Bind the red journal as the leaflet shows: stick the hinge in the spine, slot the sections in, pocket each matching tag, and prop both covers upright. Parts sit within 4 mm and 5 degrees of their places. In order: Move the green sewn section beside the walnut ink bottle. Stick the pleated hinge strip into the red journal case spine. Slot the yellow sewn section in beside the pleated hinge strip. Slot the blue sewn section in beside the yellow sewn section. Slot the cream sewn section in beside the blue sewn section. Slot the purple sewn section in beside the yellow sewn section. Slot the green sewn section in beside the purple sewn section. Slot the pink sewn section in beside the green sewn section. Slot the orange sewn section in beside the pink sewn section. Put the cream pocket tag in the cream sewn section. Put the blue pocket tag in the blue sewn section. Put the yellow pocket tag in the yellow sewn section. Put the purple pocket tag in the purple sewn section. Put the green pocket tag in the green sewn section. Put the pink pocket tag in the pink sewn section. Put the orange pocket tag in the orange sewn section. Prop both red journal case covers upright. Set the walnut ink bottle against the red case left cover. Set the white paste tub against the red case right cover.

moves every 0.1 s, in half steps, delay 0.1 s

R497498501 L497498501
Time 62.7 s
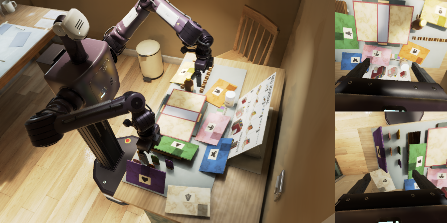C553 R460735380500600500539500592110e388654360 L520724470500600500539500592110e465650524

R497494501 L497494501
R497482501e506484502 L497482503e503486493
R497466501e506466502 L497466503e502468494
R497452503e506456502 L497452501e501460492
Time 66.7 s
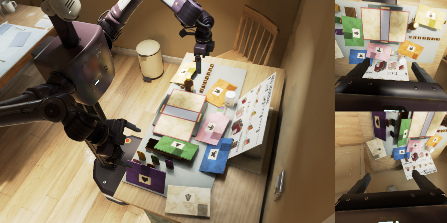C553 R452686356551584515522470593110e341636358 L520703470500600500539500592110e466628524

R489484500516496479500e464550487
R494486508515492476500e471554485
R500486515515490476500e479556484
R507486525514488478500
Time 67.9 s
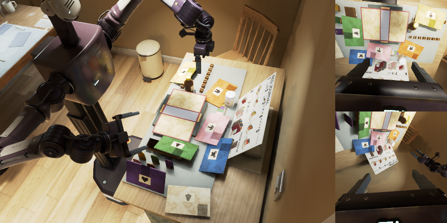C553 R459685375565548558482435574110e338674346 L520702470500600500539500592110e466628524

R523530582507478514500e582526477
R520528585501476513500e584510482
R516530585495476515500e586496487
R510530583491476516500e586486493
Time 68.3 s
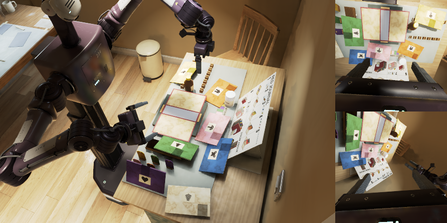C553 R465692392549552570477430567110e354679341 L520702470500600500539500592110e466628524

R504530576486478518500e584474497
R500532565481480518500e579462504
R496532555478482516500e573458508
R490532544474484515500e566454513
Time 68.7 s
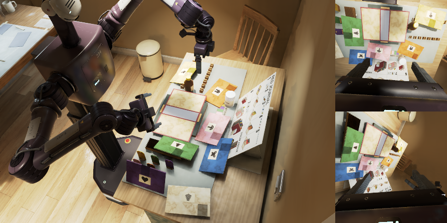C553 R466700408529566570475435572110e372674340 L520703470500600500539500592110e465628524

R488532532471486516500e562446518
R488532519469488515500e556444522
R488530502468490513500e545440526
R490528487467492510500e538442527
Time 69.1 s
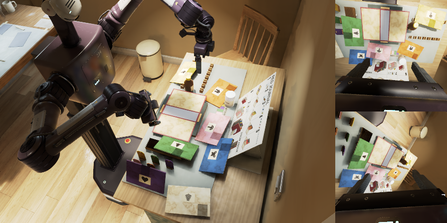C553 R464707413513582555474449582110e384663344 L520703470500600500539500592110e465628524

R491526470466492507500e531444529
R492524457467492505500e523448527
R494518449471492503500e515454526
R493514445472490503500e511458524
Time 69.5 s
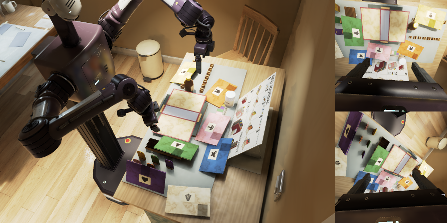C553 R463713405506594534471469591110e390650349 L520703470500600500539500592110e465628524

R494510443475492502500e509464524
R493506445475494502500e507468520
R494500449478494501500e507470520
R492498453481494503500e505474518
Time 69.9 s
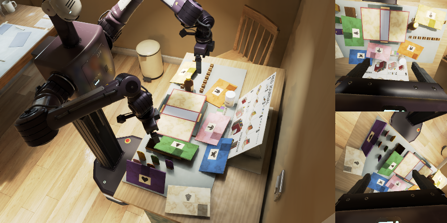C553 R462715392503599516466486593110e390642354 L520702470500600500539500592110e465628524

R491496459484496502500e504478515
R492496464486496503500e504480515
R493496471488498502500e505484513
R494496478491500500500e504490511
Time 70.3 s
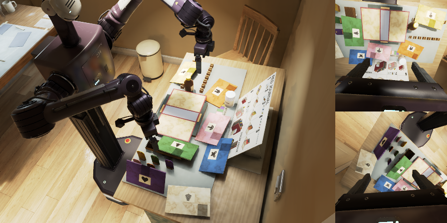C553 R461715383500600504463496593110e389637357 L520703470500600500539500592110e466628524

R494494484493498501500
R495496491
hold
hold
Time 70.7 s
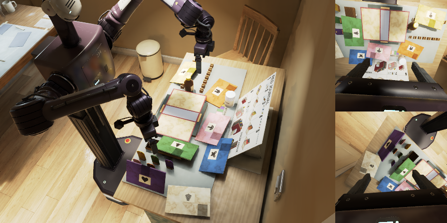C553 R460714380500600501462499592110e389635358 L520703470500600500539500592110e465628524

hold
hold
R497498503
hold
R497498503
R497498503
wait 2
R498510504496488498460e507492509
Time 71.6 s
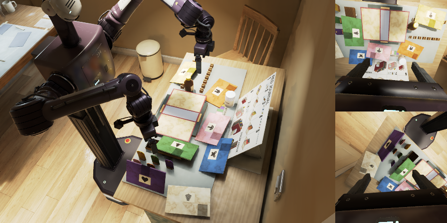C553 R460714380500600501462499592110e389635358 L520703470500600500539500592110e465628524

R499522506493470497460e509492510
R503540512490448493460e514500504
R508558517487428490500e514508497
R509568519487416486500e509516493
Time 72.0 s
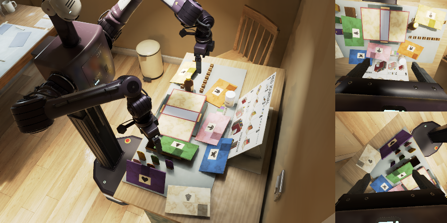C553 R461721382504600495436506577106e389634359 L520702470500600500539500592110e465628524

R510572522487412484460e507542475
R509570524491412481460e500560461
R510570526495414481460e489568454
R510568528500414480473e483570458
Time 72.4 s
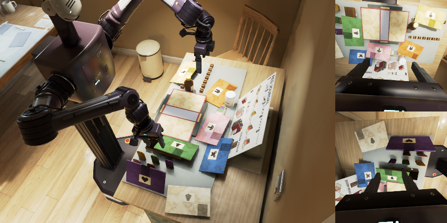C553 R464737387521598495404521519048e390642354 L520703470500600500539500592110e465628524

R510568528502412479500e475574461
R507570529505410478500e472580464
R506570531509412480500e482570475
R504568532512412483500e495564482
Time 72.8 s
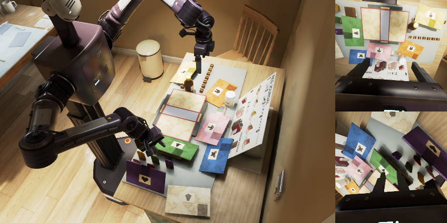C553 R466753393532593516417536457029e385658345 L520702470500600500539500592110e465628524

R502566531513414484500e510556491
R500554524514430488500
R501538518510450491500
R499518513506474496500
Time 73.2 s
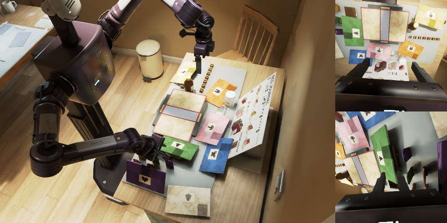C553 R467766399524588541458548423029e387669343 L520703470500600500539500592110e466628524

R496504505503492499500
hold
hold
R500508504
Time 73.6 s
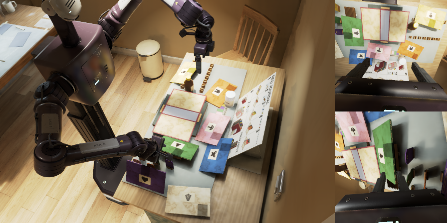C553 R466768400522587545464550421029e389671344 L520702470500600500539500592110e465628524

R502520510
R504532515498498499500
R505538518e524532506
R505534518e520534504
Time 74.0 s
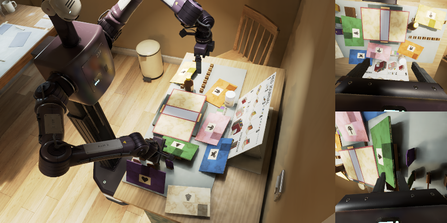C553 R467773402521587545465549420029e392673345 L520703470500600500539500592110e466628524

R504528515 L497498503
R503518512
R500514509
hold
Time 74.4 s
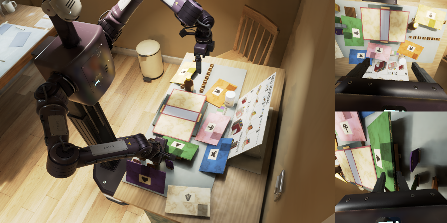C553 R469779405522587545465550420029e395678346 L520702470500600500539500592110e465628524

R499500502
R499498502501500498472
hold
hold
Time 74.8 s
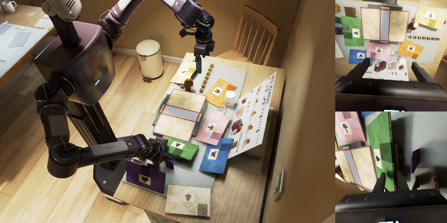C553 R469780405522587545465550421029e396679346 L520703470500600500539500592110e465628524

hold
hold
hold
hold
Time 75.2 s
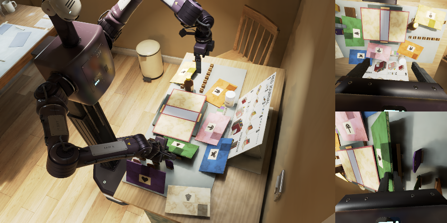C553 R469779406523586546466552421011e395679346 L520702470500600500539500592110e465628524

R496500498
R497490501
R499476506
R503462512
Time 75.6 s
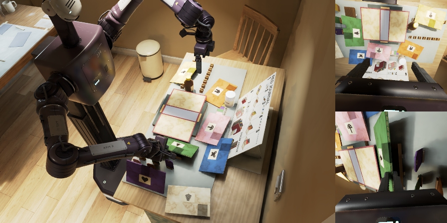C553 R469777407523586547466552422010e395678346 L520703470500600500539500592110e465628524

R505456519
R507458525
R506468522
R507474518
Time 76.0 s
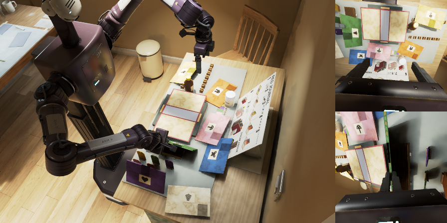C553 R471768411522586546465551421005e396675346 L520703470500600500539500592110e465628524

R502486510497500501500
R498494504
hold
hold
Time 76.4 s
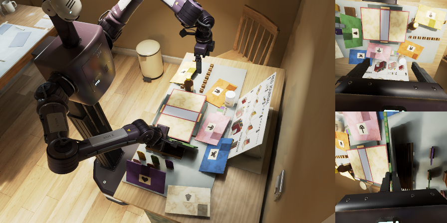C553 R472766412522587544465549420005e397673347 L520703470500600500539500592110e465628524

hold
hold
R500498500
hold
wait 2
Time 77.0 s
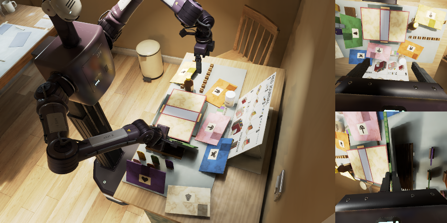C553 R472765412522587544465549420005e397673347 L520703470500600500539500592110e465628524

R496488498492500503500 L488510493500514500470
R494476498484500506500e524470515 L479522482500530500500
R494456493474500510500e538452527 L466540468500554500500
R489438484467500516500e539438532 L454556454498576499500
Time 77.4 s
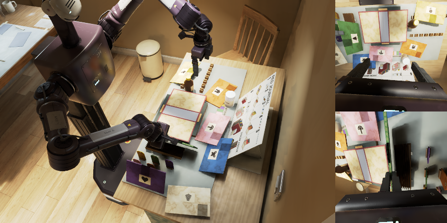C553 R472762411518591537463541417005e399670348 L517706467500600500553500584101e466628524

R482420471475500513500e512438523 L447564447498586499500
R476408459483500508500 L446566444500590500500e519522471
R470404448489500506500 L443566440501592498500e528534466
R467410440491500505500 L443566440500590500500e526534461
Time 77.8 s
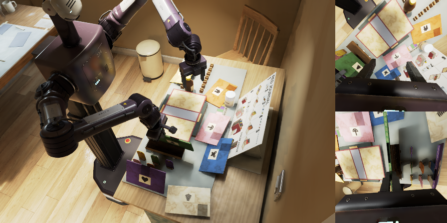C553 R468744404511597520461523411005e400657352 L506721455500600500595500532080e468631520

R463428434491498505500 L445568441500590500500e514524452
R460444426491500507500 L444568443498592499500e506516441
R454464415488500508500 L444568443498592499500e501516437
R450480404486500507500e452482495 L446568444500590500500e497518431
